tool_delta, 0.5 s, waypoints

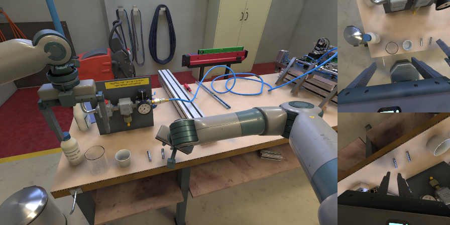R 0 519 506, -16 79 60, -89 -37 25, 26. L -268 356 403, 0 100 0, 96 0 27, 128. Camera 586, 0 57 82, 100 0 0

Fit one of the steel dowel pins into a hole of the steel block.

R542501531508483441500 L500500500500500500500
